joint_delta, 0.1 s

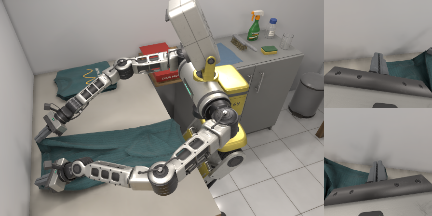R joints 85 12 -103 45 -120 14 37, 764 -61 900, 83 35 -42, 41 -91 4, 2. L joints 81 30 -91 63 -134 26 45, 740 165 904, 85 -23 -47, -26 -96 -1, 2. Torso joints 334. Base. Camera 423 779 1748, -18 -71 -68, -97 25 -1

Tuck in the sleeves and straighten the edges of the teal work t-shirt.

R466456541456389503566498 L500500500500500500500502 B500500500
